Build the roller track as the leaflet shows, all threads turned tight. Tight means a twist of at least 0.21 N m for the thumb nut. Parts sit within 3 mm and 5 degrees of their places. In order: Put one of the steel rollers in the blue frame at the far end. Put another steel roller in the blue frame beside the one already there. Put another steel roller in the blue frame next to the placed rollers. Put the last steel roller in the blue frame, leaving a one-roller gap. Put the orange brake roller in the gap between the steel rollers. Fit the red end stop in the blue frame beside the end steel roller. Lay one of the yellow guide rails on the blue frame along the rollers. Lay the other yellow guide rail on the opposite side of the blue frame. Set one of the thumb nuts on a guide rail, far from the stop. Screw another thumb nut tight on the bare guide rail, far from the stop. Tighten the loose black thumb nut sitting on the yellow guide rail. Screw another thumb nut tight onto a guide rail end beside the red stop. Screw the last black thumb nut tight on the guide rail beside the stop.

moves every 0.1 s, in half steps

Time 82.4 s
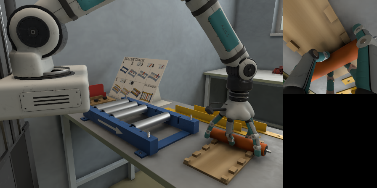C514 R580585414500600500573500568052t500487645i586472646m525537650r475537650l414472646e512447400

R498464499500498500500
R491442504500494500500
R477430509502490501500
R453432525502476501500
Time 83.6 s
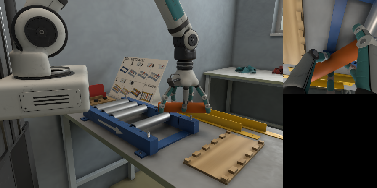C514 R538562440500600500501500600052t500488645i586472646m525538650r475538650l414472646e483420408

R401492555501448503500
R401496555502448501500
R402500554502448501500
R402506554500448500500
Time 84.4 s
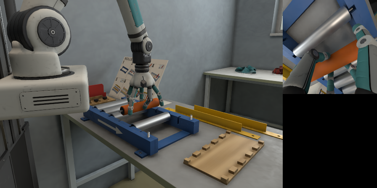C514 R500568462500600500436500577052t500488645i586472646m525538650r475538650l414472646e467418420

R484530506
R497518498
R498504499502500501500
hold
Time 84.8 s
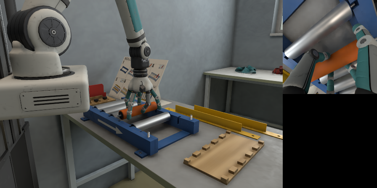C514 R499572463500600500435500576052t500488645i586472646m525538650r475538650l414472646e469420424

hold
R503500495
R504506493
R504510493
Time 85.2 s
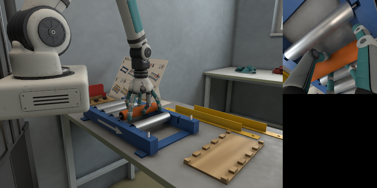C514 R500574462500600500435499576052t500488645i586472646m525538650r475538650l414472646e470421424

R500510496500502500500
R499514497
R498520496500500500500
R499520497
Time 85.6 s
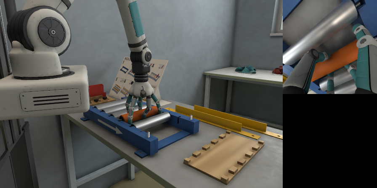C514 R500578462499600500435500576052t500488645i586472646m525538650r475538650l414472646e472423426

R499516497
R498508499
hold
hold
hold
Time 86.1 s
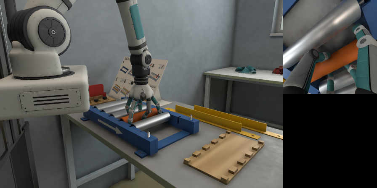C514 R500580462500600500435500576052t500488645i586472646m525538650r475538650l414472646e473425428

R499496497t500493499m504506500r496506500
Rm506508500r494508500
Rt500493499m506509500r494509500
R499498497t500490500m504505499r495505499
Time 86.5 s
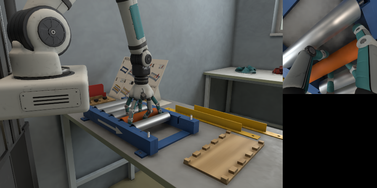C514 R500580462500600500435500576069t500481643i586472646m530546650r470546650l414472646e473425428

Rt500492502m502500498r498500498
Rm502499498r498499498
Rt500498502m501498498r499499498
Rm500498498r500498498
Rt500499501
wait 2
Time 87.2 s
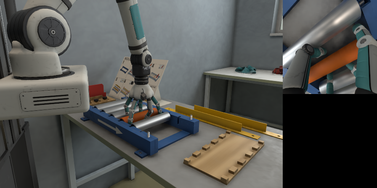C514 R500580462499600500435500576072t500474646i586472646m531543647r469543647l414472646e473425428

R498482499
R498466499
R497450498
R494442501
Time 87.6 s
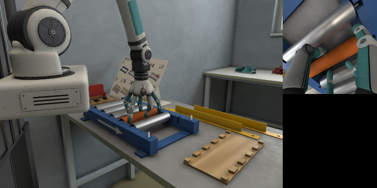C514 R500574462500600500435500576072t500473646i586472646m531543647r469543647l414472646e470421424

R484446518
R468456539
R450466560
R438472575
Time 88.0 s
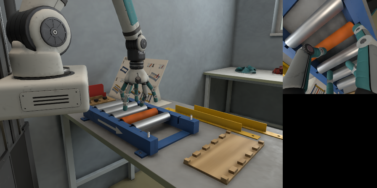C514 R494564470500600500435500576072t500473646i586472646m531543647r469543647l414472646e463417422

R434480581
R434486581
R433488583
R433488583502502501500
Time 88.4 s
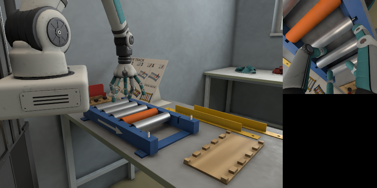C514 R480561488500600500435500576072t500473646i586472646m531543647r469543647l414472646e456419429

R431492582
R431492582
R433494583
R433494583
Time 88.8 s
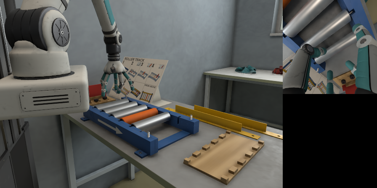C514 R466559507500600500436500577072t500473646i586472646m531543647r469543647l414472646e450423437

R433494583
R433494583500502500500
R434496581
R434498581
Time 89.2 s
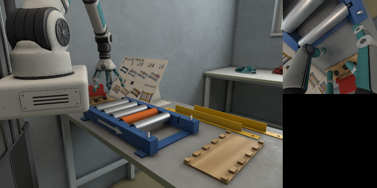C514 R451559525500600499437501578072t500473646i586472646m531543647r469543647l414472646e444431447

R433498583
R433498583
R433498583
R433498583
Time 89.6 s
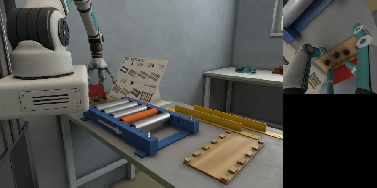C514 R437559544500600499437501578072t500473646i586472646m531543647r469543647l414472646e437442457

R434500581
R435500580502502501500
R440502576
R448502567
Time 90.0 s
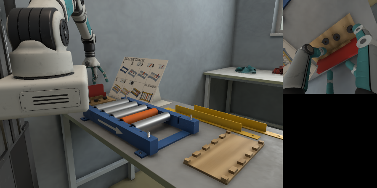C514 R422559563500600499438501578072t500473646i586472646m531543647r469543647l414472646e430466468

R461504546
R475502529
R488500511
hold
